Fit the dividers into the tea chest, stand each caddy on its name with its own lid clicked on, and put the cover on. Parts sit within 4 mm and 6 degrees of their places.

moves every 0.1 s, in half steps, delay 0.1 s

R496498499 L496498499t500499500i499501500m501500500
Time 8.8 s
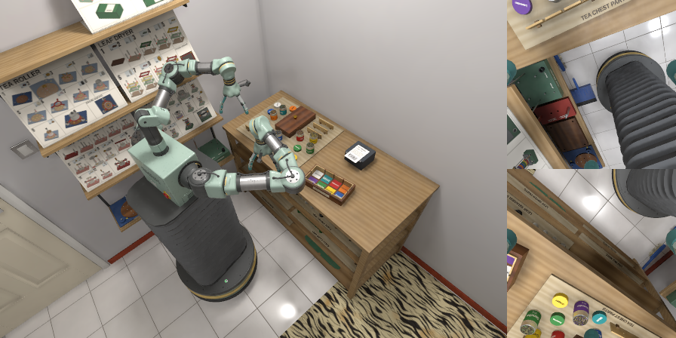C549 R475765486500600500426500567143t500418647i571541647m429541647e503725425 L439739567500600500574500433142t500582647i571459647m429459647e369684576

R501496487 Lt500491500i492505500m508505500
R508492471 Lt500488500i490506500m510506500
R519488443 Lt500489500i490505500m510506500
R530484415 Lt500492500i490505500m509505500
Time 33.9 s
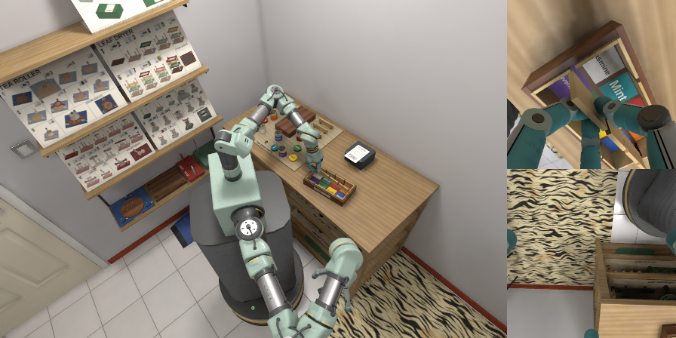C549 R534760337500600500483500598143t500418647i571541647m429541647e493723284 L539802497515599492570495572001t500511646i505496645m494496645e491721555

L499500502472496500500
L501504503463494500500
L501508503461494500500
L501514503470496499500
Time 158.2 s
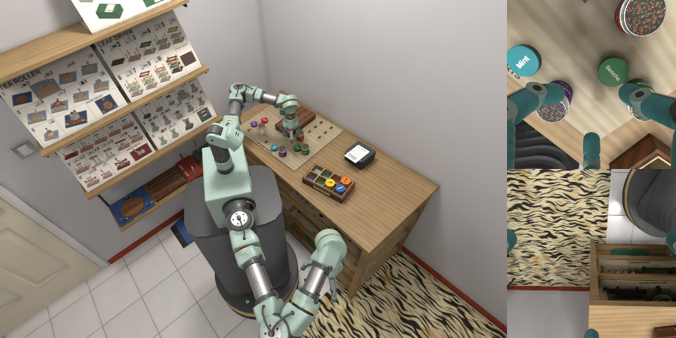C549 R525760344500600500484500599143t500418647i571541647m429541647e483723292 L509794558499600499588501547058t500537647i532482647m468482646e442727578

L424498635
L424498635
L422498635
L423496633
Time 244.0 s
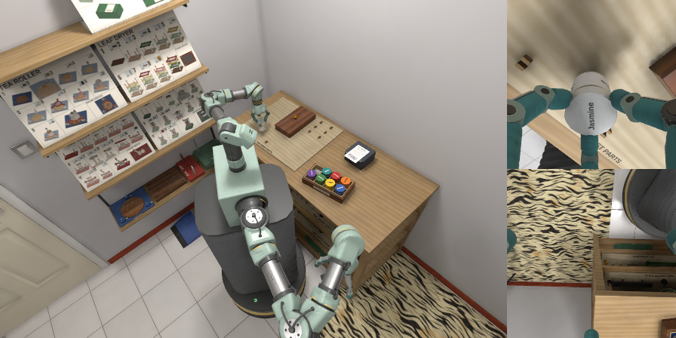C549 R537760347500600500483500599143t500418647i571541647m429541647e497724295 L467801602501600499588499547041t500527645i524486645m476483645e405728569

hold
L512494481t500464478i458525467m543527466
L527492459t500467482i461523472m540525471e507506503
L549490431t500469484i463521475m537524474e518506509
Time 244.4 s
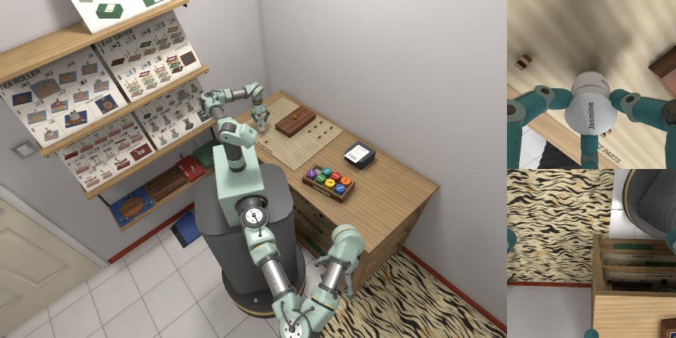C549 R537760347500600500483500599143t500418647i571541647m429541647e497724295 L467801601501600499588499547041t500527645i524486645m476483645e405728569

L566486410t500471485i465520477m535523476e527506513
L579486394t500472486i466520478m534522477e540506518
L585484385t500473487i467519480m533522479e553502524
L588484383500500500500i468518480m533521479e569500528
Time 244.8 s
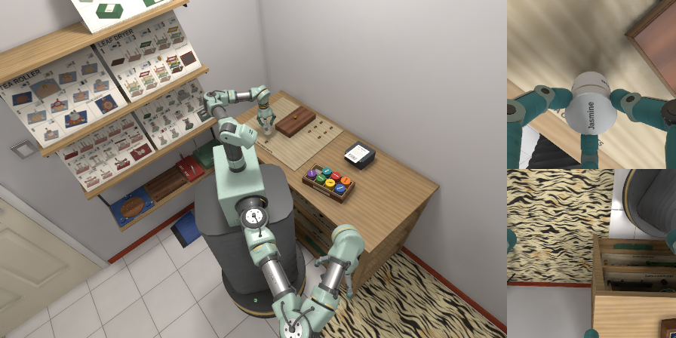C549 R537760347500600500483500599143t500418647i571541647m429541647e497724295 L477799588501600499588499547041t500528645i525486645m476483645e408729570

L589484381t500473488i468518481m532521480e581498530
L589484381e596498530
L587482380500500500500t500474488i469518482m531520481
L587482382i469517482
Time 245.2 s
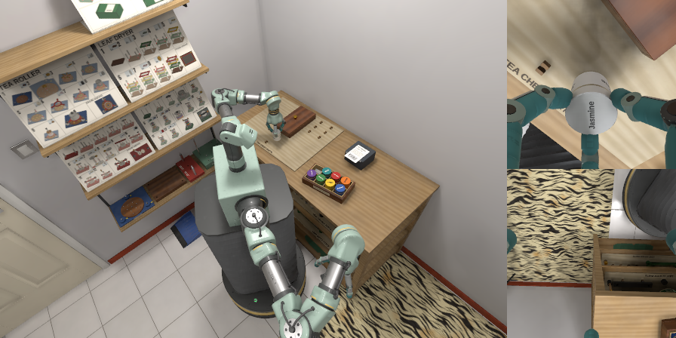C549 R537760347500600500483500599143t500418647i571541647m429541647e497724295 L491797570501600500588499547041t500528646i525486645m475484645e419729575

L587482382
L588484383500500500500
L589484381
L589484381
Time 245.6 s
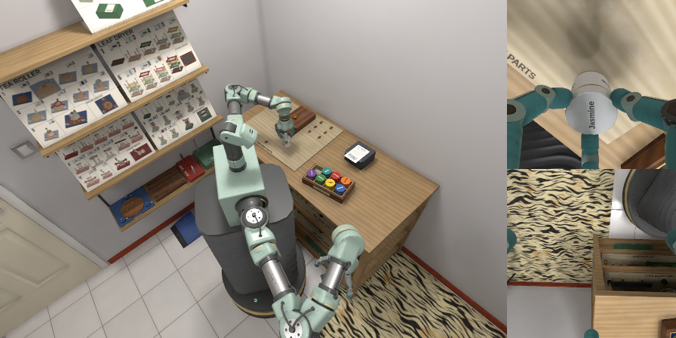C549 R537760347500600500483500599143t500418647i571541647m429541647e497724295 L505795553501600500588499547042t500528646i525486645m475484645e437727579

L587484380
L587484380e662482477
L587484380
L588482383500500500500
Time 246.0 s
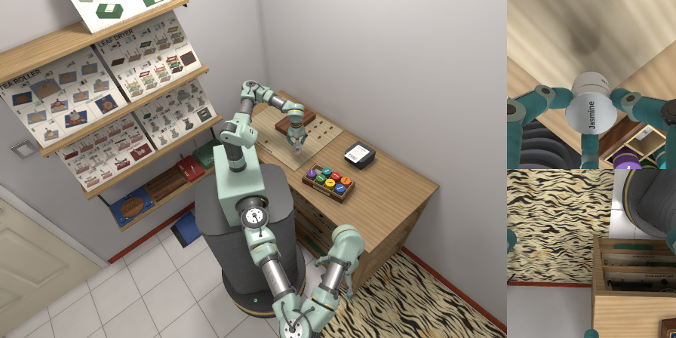C549 R537760347500600500483500599143t500418647i571541647m429541647e496724295 L519793534500600500588500547042t500528646i525486645m475484645e461725578

L588482383
L585484385
L580486392
L566488410
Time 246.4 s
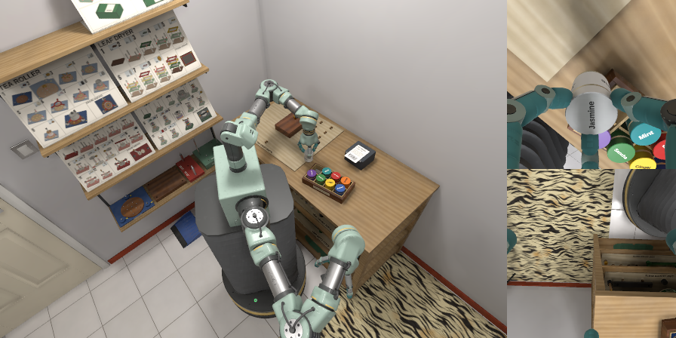C549 R537760347500600500483500599143t500418647i571541647m429541647e496724295 L533791517500600500588500547042t500528646i525486645m475484645e485723571

L550488430
L531492456
L513494477
hold
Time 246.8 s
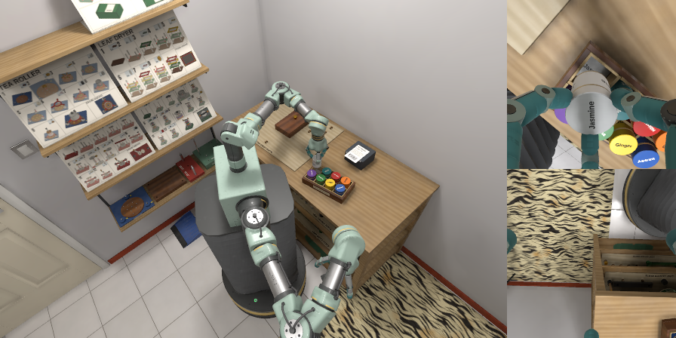C549 R537760347500600500483500599143t500418647i571541647m429541647e496724295 L541790506500600500588500547042t500528646i525486645m475484645e499723563

hold
hold
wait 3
L497498503
hold
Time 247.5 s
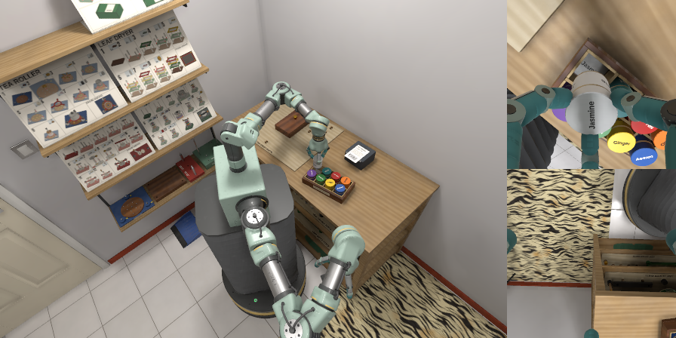C549 R537760347500600500483500599143t500418647i571541647m429541647e496724295 L541789506500600500588500547042t500528646i525486645m475484645e500723563

hold
L497498503
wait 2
L499516502
L499536504499500497500
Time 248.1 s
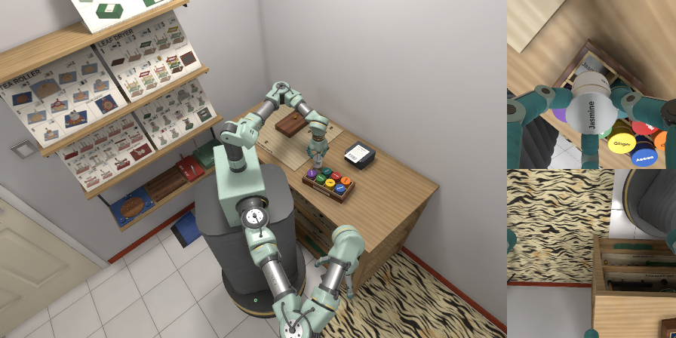C549 R537760347500600500483500599143t500418647i571541647m429541647e496724295 L541790506500600500588500547042t500528646i525486645m475484645e500723563

L499552504
L499558504
L497558501
L497558501
